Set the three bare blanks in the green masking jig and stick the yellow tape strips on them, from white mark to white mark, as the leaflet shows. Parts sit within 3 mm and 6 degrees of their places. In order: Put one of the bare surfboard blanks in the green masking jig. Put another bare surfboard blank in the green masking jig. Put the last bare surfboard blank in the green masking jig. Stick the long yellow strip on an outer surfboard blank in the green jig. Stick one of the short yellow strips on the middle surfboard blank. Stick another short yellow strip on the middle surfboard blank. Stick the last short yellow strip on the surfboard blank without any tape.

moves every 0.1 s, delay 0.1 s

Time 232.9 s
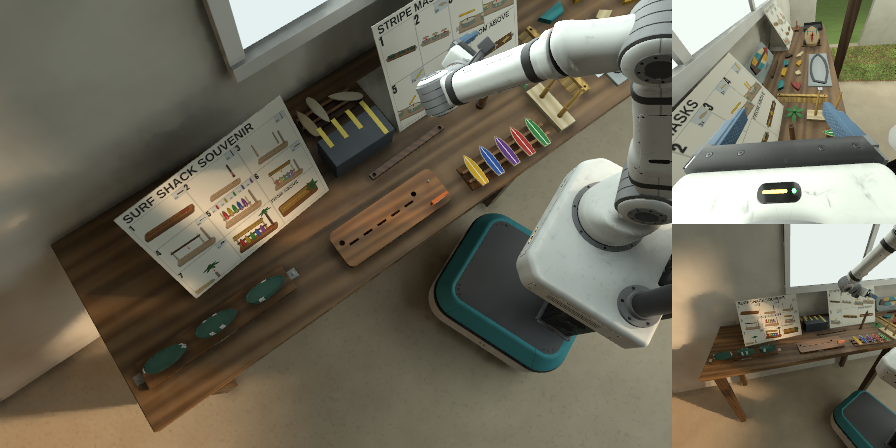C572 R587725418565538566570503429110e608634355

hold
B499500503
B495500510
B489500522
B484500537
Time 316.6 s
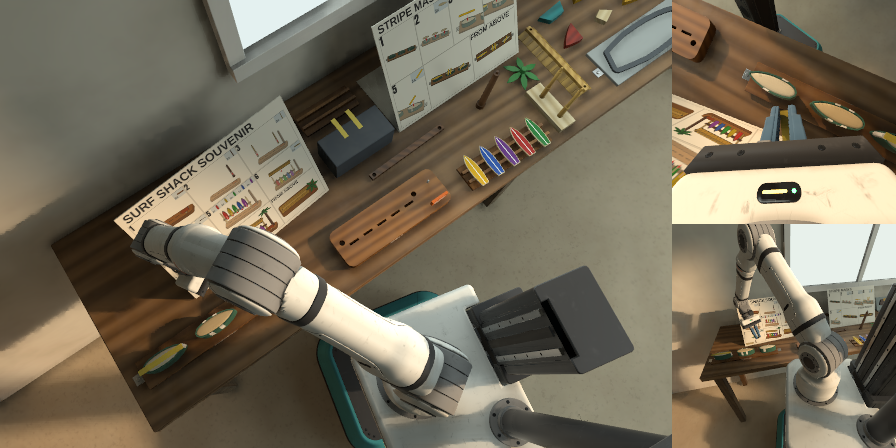C572 R443772301546587481455504411012e474654284

R475503473500521499500
R475504474500520498500
R477504476499519498500
R480504479499516498500
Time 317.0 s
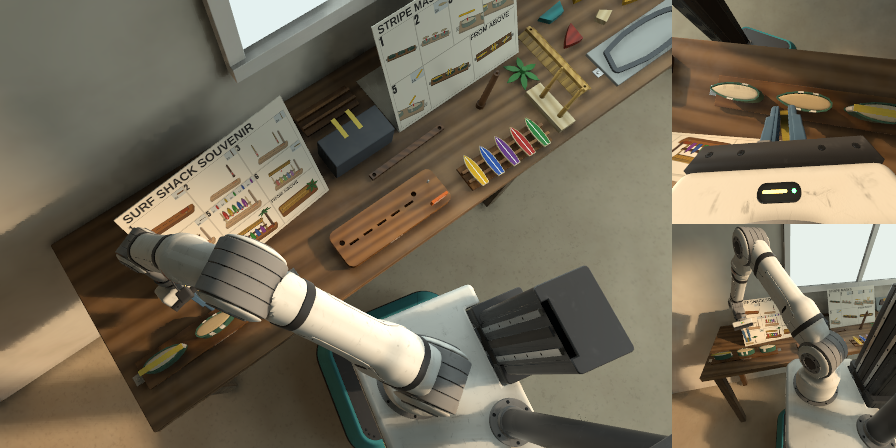C572 R433774290540586468431506428012e470658282

R486502485500512499500
R491502490500508500500
R495500495500505500500
R497500497
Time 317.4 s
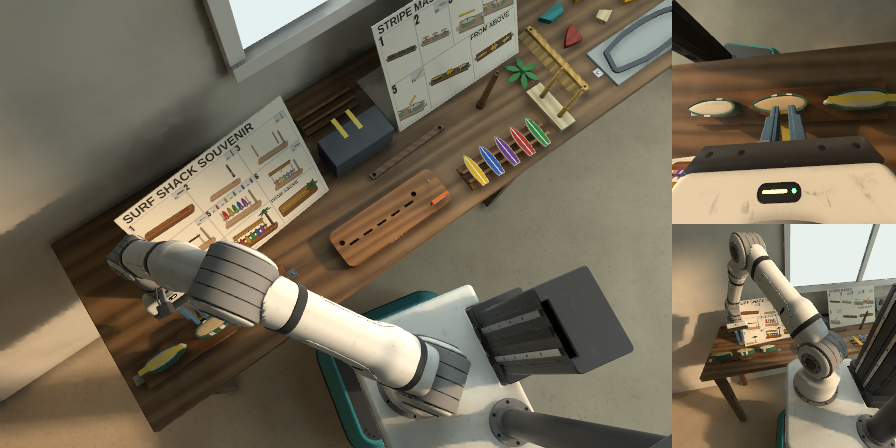C572 R426775283536585461419507441012e468660281

hold
hold
hold
hold
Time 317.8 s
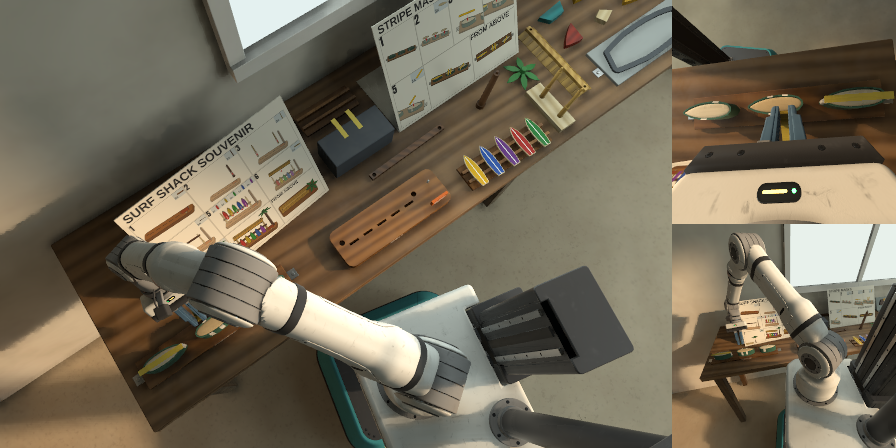C572 R425775282535585460418507443012e467661281

hold
R504502495
R508505488
R513509481
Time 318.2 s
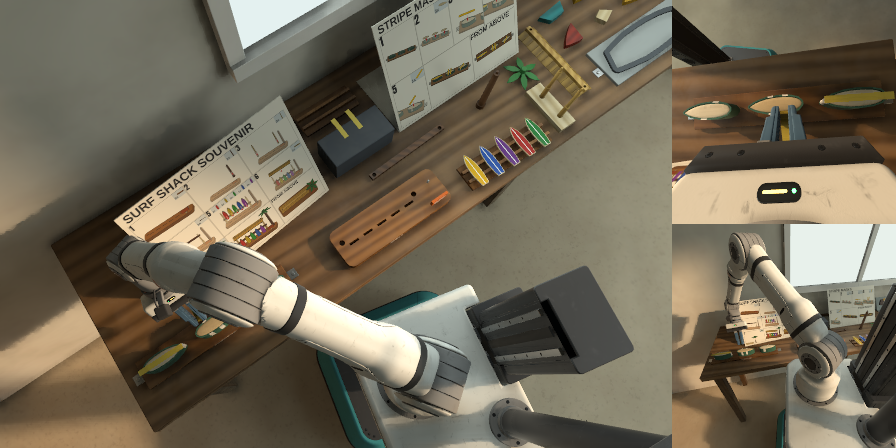C572 R426776282535585460418507443012e467661280

R515513478
R512515483
R507514490
R503510496
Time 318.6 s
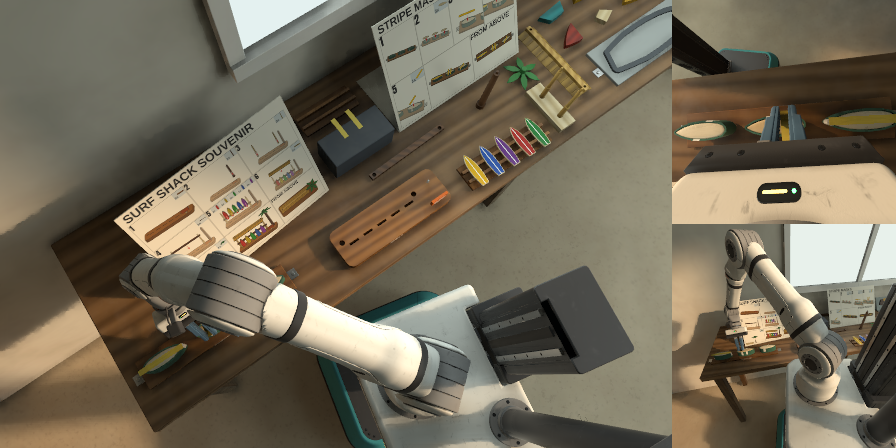C572 R431780274535585460418507443012e467659277

R501506499
hold
hold
R500500500
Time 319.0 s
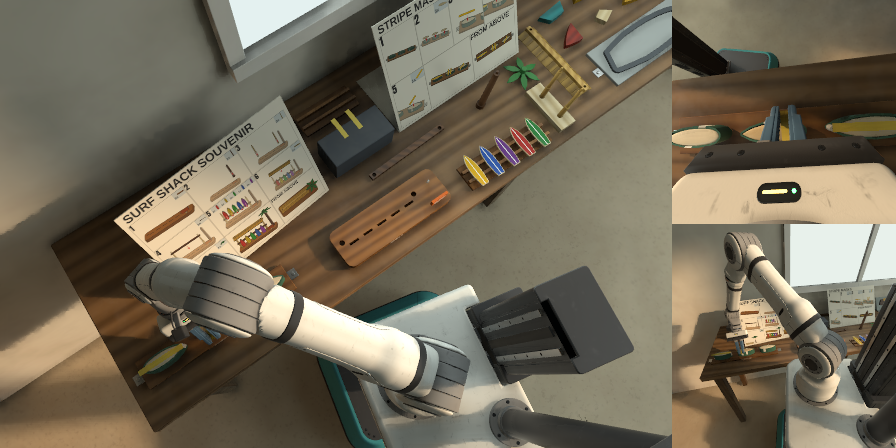C572 R432784273535585460418507443012e466661277

hold
hold
R500500500500500500507
hold
